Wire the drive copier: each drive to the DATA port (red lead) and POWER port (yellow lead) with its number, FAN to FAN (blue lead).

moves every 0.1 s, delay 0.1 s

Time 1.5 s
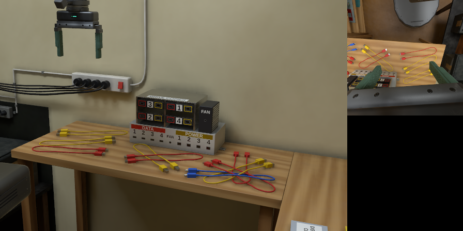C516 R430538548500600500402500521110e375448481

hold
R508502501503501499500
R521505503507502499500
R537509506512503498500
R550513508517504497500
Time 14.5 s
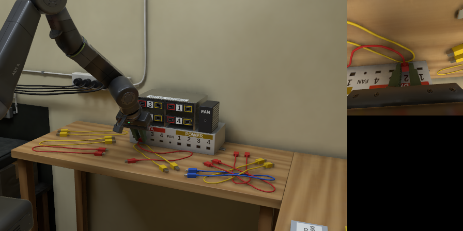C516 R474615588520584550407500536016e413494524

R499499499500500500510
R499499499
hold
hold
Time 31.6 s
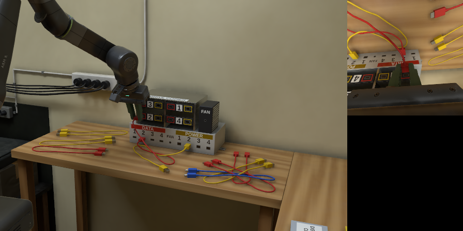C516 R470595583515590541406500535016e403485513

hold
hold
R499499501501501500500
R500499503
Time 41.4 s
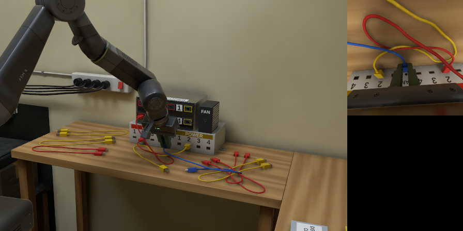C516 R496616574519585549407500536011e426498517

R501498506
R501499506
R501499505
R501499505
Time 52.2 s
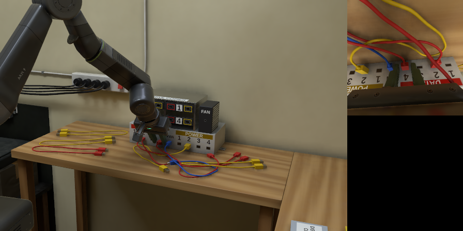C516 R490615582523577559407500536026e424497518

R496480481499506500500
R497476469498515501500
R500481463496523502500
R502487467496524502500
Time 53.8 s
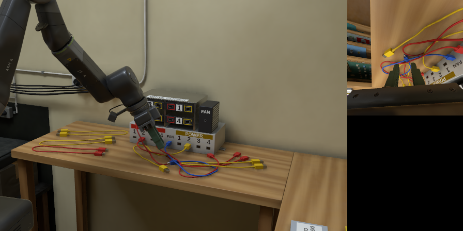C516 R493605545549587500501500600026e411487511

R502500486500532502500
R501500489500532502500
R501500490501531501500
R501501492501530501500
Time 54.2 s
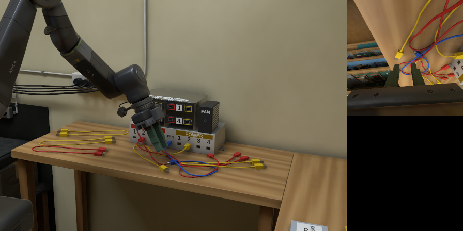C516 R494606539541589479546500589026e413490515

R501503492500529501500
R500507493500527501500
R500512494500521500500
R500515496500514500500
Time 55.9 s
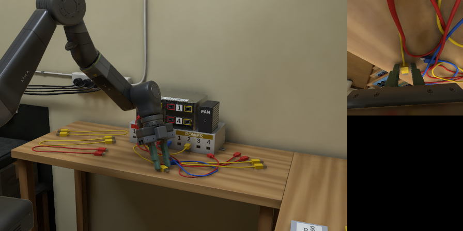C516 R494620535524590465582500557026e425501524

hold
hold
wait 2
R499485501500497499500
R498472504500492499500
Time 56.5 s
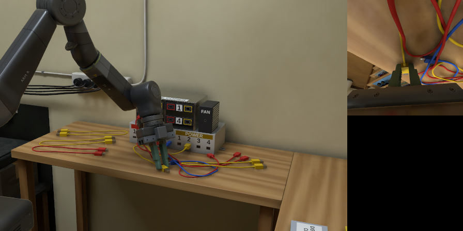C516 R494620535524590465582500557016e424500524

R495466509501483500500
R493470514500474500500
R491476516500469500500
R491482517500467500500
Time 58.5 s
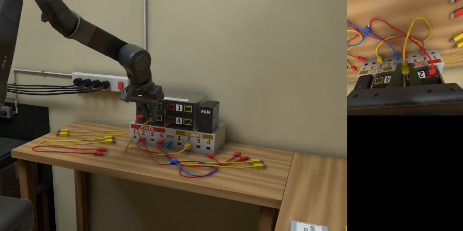C516 R484592572519590539410500544016e408485509

R501508511
R500502504500499500500
R499499499
hold
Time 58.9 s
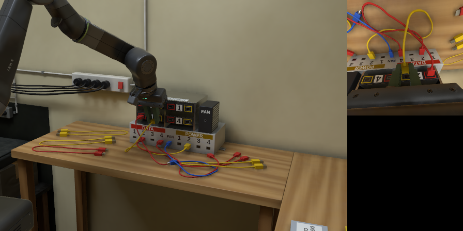C516 R485595577515590540407500536016e411488513

hold
hold
R499498502501500499500
R500498505
R500499506
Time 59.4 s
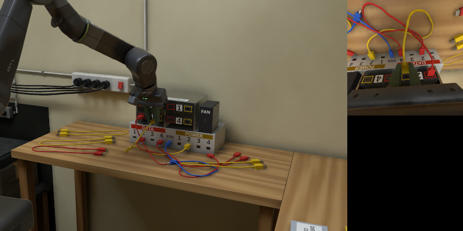C516 R485595577516590540407500536016e411488513

R501499506
R501499505
R501499505
R501499504
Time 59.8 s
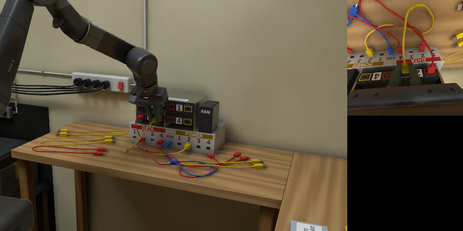C516 R486595580516590541407500536016e412489515

R501499504
R501500504
hold
hold
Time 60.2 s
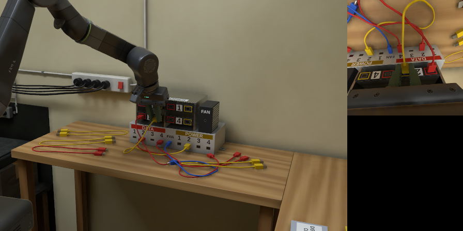C516 R486595581516590540407500536016e412490516

R500500502501500500500
R501500504502500499500
R502501509503500499500
R503501512504500499500
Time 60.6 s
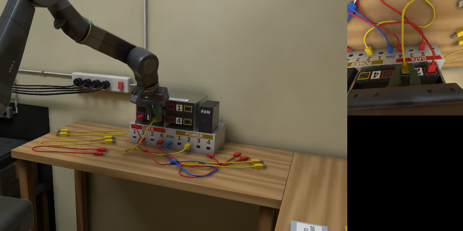C516 R486595581516590541407500536016e412490516

R503501512
R502501509503500499500
hold
R503501509
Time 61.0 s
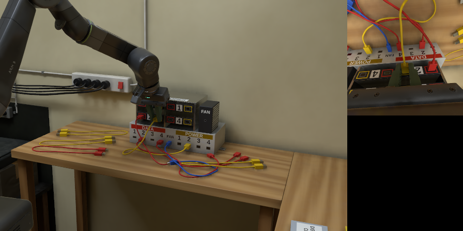C516 R487595583516589543407499536016e413490516

hold
hold
hold
hold
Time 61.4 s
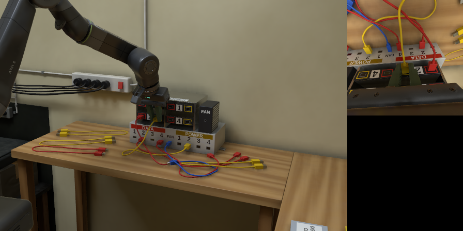C516 R487595583516589543407499536016e413490516

hold
hold
hold
hold
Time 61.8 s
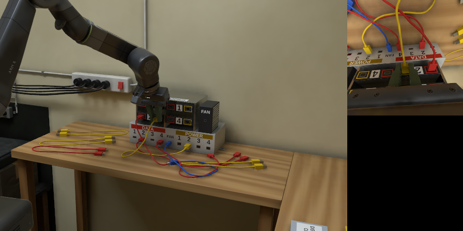C516 R487595583516589543407499536016e413490516

R501500504500500499500
R499499499499500499500
R499499498499500500500
R498499499500500500510
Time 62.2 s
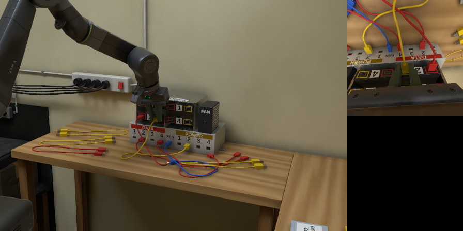C516 R487595583516590541407500536016e413490516

hold
hold
hold
hold
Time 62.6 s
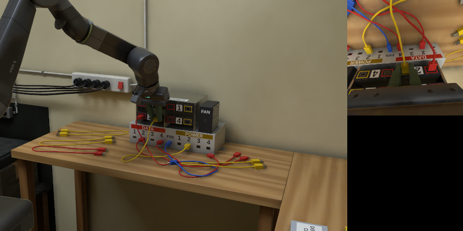C516 R487595583516590541407500536022e412490516

hold
hold
hold
hold
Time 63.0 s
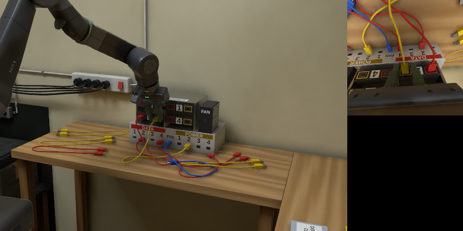C516 R487595582516590541407500536026e412490516

hold
R499490491500497500500
R500481483500492500494
R505482477500483500500
R511491477499474500500
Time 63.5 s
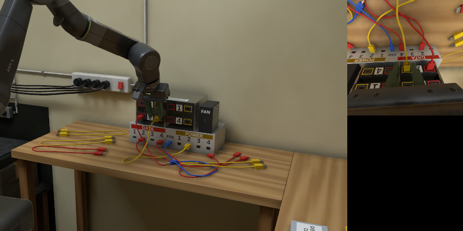C516 R487589576511590543403500524021e412488511

R516500479499470500500
R517505482500469500500
R517508484500468500500
R517510486500468500500
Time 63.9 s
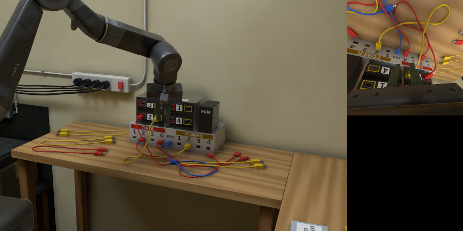C516 R493591569494590543401500484020e421491510

R518511486500469500500
R518511486500469500500
R518511486500469499500
R518512487500469499500
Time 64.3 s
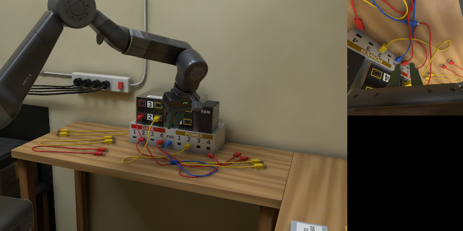C516 R501595563475590535419500442020e434502512

R518512487500469500500
R518512487499469500500
R517512487500470499500
R516513488500472499500
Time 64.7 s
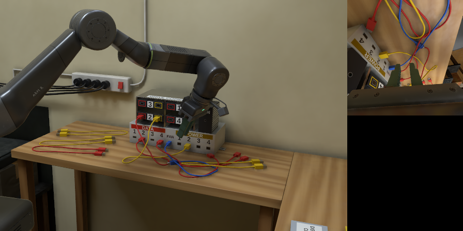C516 R509601557462590520453500412020e446515516

R515514488500473500500
R514517489500475500500
R511519491500481499500
R507519494500487499500
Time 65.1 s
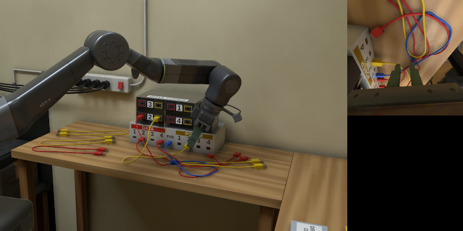C516 R516608552458590505490500401020e454529520

R503512497500493500500
R500504498500498500500
hold
hold
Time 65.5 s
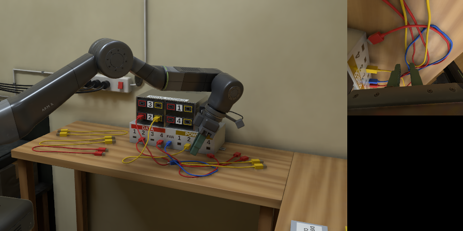C516 R517612551458591501498500400020e457534522

R499508500
R498516500
R498518500
R499515500
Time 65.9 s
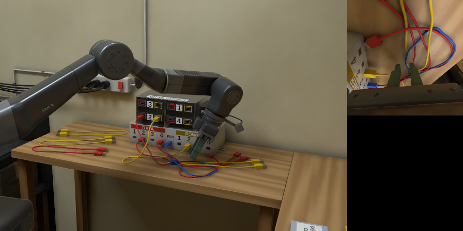C516 R517618551458591501498500400020e457536522

R499508499
R499502499
hold
R499499499500500500480
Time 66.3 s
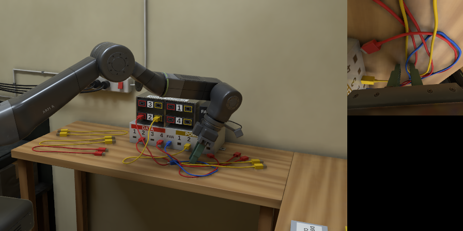C516 R517620551458591501498500400020e458537523

hold
hold
R499499500
hold
hold
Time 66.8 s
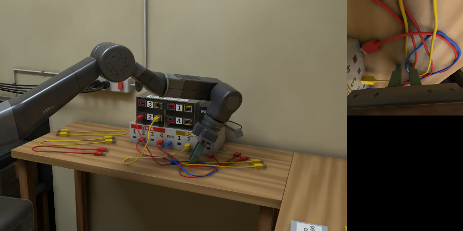C516 R517620551458591501498500400005e458537523

hold
hold
hold
R508498499500502499500
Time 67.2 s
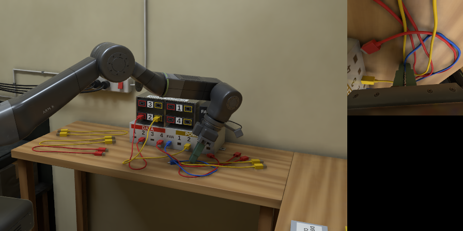C516 R517620551458591501498500400003e458537523

R516497500500503499500
R521498500500503500500
R522499500500503500500
R521500500500503500500
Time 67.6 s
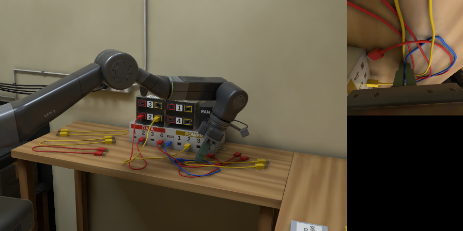C516 R523619551458591502495500400003e461544522

R515499499500503500500
R507499499
hold
hold
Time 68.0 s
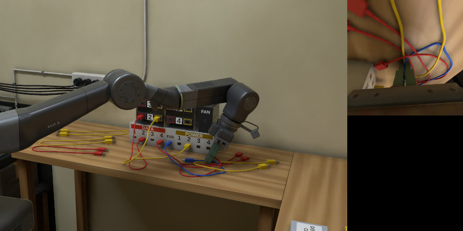C516 R530620551458591504491500400003e465556522

hold
hold
hold
hold
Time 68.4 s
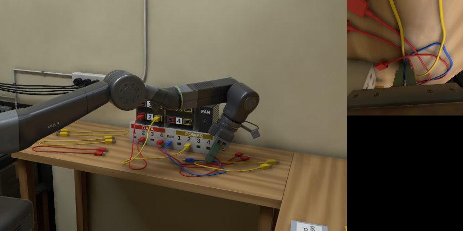C516 R530620551458591504491500400003e465556522

hold
hold
hold
R499499499500500500519
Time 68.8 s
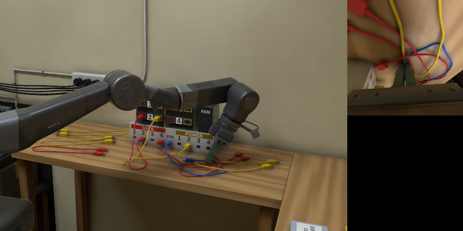C516 R530620551458591504491500400003e465556522

hold
hold
hold
R498499499
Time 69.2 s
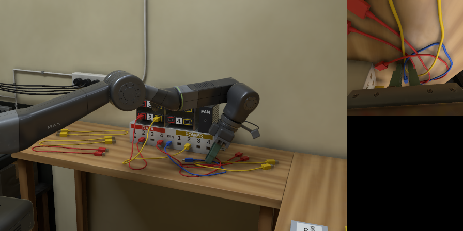C516 R530620551458591503491500400022e465556522

R494493499501500499500
R488485499500499497500
R478481500500498498500
R469484502500497501500
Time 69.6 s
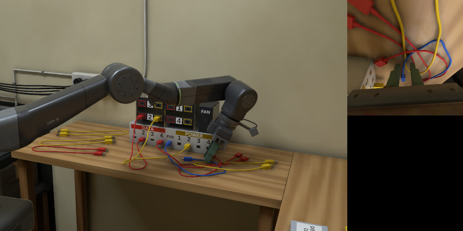C516 R528617551459591504491500400022e463548522

R470489502501497502500
R477492502500498502500
R487495500
R494498500500499501500
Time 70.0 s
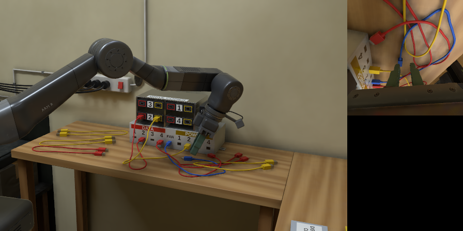C516 R516612552458591502495500400022e456533522

hold
hold
hold
hold
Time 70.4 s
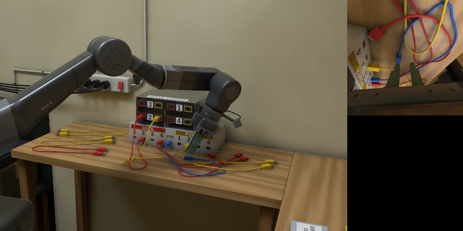C516 R515612553457590502496500400022e456533522

hold
hold
hold
hold
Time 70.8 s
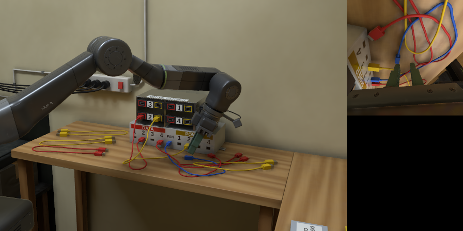C516 R515612553457590502496500400022e456533522

R499501503500506499500
R498504507500512498500
R498508510500517497500
R498511511499519497500
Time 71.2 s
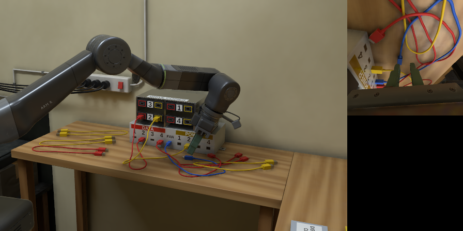C516 R515613555459591507484500401022e455532522

R498514508499514498500
R498514504500507499478
R499510500
hold
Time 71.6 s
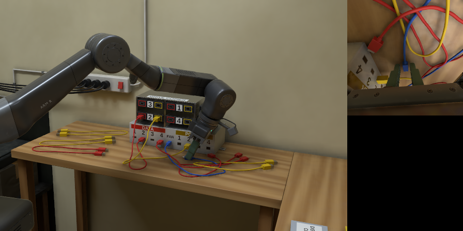C516 R515620558463592512468500405022e455531522

hold
hold
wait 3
R499486500500503500500
R500473499500508500500
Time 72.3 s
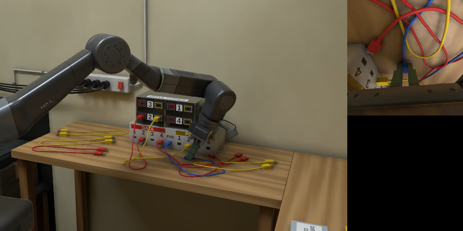C516 R515620558463592513467500405011e454530522

R502465498500517500500
R503466498501526500500
R504469498501531500500
R504474497501531501500
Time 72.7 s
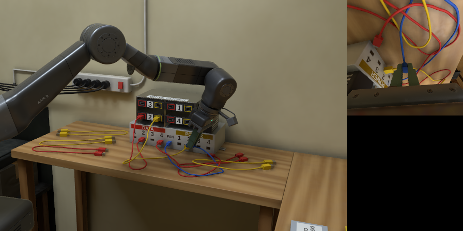C516 R516608557467592521446500416011e452523518

R503479498501531501500
R503481498500531500500
R503481498500531500500
R504482498501530500500
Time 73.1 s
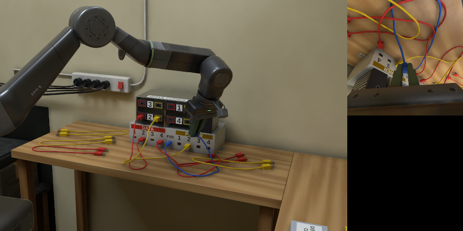C516 R518598557479591535414500449011e446512512

R504484499501529500500
R504486500500529500500
R504488501500528500500
R504490502501526500500
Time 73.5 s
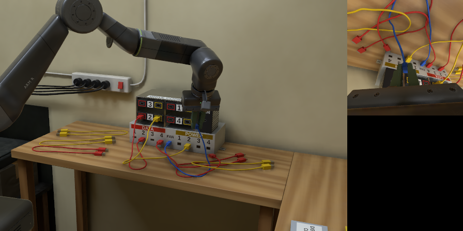C516 R520591556498591541400500495011e437502508

R505492504501524500500
R505496507500522500500
R505503512500517500500
R505508514500510499500
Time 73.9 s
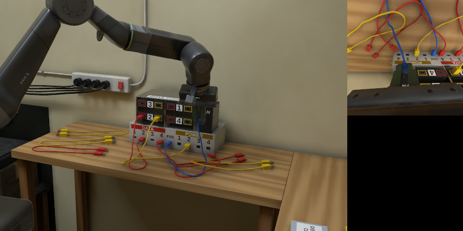C516 R523589558511591541403500526011e434499508

R503507509500505499500
hold
hold
R499498499
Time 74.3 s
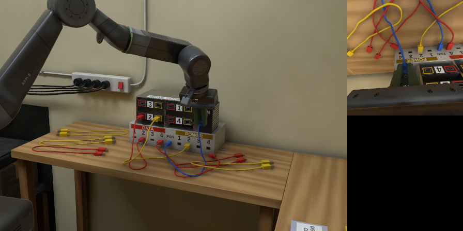C516 R524592562515591539407500536011e434501511

R500499500
R501499503
R501499506501500500500
R501499506
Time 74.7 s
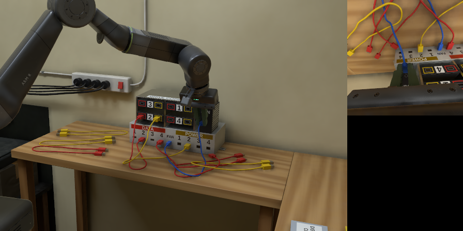C516 R525592563515591539407500536011e435501511

R501499505
R501499505
R501498505
R501498505
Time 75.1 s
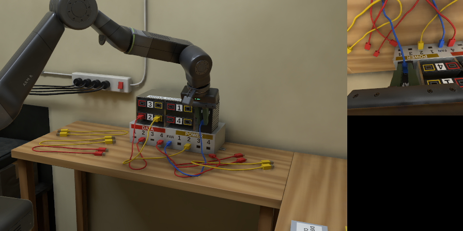C516 R526592566515590540407500536011e435503513

R501498504
R500499503
hold
hold
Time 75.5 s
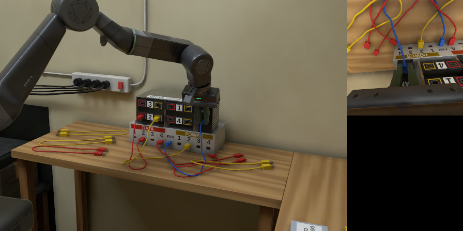C516 R526591566515591540407500536011e436504513

R501500506502500499500
R502500509504500499500
R502500509
R502500508503500499500
hold
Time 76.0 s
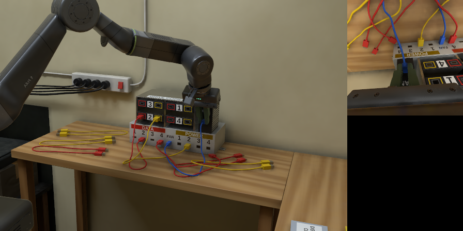C516 R527592568515590542407499536011e437504514

hold
R500499503500500499500
R499498499498500499500
R499498498
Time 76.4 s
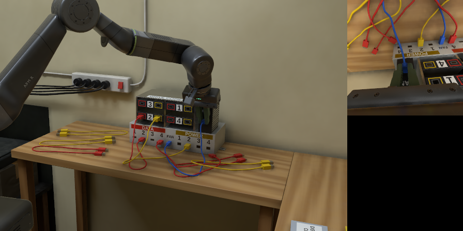C516 R527592568515590541407499536011e437504514

R498498499500500500510
hold
hold
R499498499
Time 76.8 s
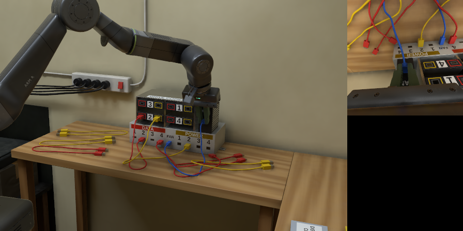C516 R527592568515590540407500536011e436504514

hold
hold
hold
hold
R495491488500499500500
